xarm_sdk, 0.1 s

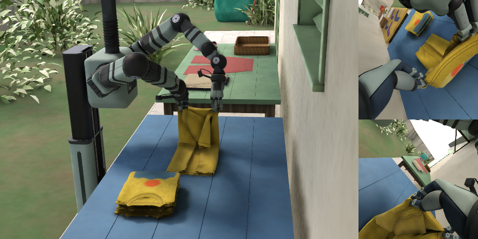R 350 -25 987, 0 31 -95, -1 95 31, 0, tips 13 32 105, 18 42 106, 3 40 106, -10 38 102. L 498 -24 986, 1 17 -98, -1 98 17, 0, tips 13 -32 105, 19 -43 106, 7 -43 106, -11 -38 102. Base. Camera 688 -1947 1640, -17 93 -34, 99 16 -4
right.set_servo_cartesian([349.8, -25.3, 986.6, 161.9, 0.0, -179.3])
right.set_gripper_position(0)
right.move_thumb(12.8, 31.9, 105.0)
right.move_index(18.4, 42.2, 105.5)
right.move_middle(2.8, 40.3, 106.2)
right.move_ring(-10.4, 38.2, 102.5)
left.set_servo_cartesian([498.3, -24.2, 986.3, 170.0, 0.4, -179.5])
left.set_gripper_position(0)
left.move_thumb(12.8, -32.3, 105.4)
left.move_index(18.6, -42.8, 105.8)
left.move_middle(6.7, -43.4, 105.7)
left.move_ring(-10.6, -38.1, 101.8)
base.move(0.0, 0.0, 0.0)

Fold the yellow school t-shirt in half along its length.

right.set_servo_cartesian([349.1, -39.4, 993.9, 160.5, 0.1, -179.2])
right.move_thumb(16.8, 66.3, 86.2)
right.move_index(15.2, 21.8, 94.8)
right.move_middle(4.4, 29.1, 99.6)
right.move_ring(-10.4, 38.6, 102.0)
left.set_servo_cartesian([498.1, -38.4, 994.1, 168.8, 0.3, -179.7])
left.move_thumb(17.3, -67.4, 85.9)
left.move_index(15.2, -22.7, 95.7)
left.move_middle(4.3, -32.9, 100.1)
left.move_ring(-10.6, -38.7, 102.6)
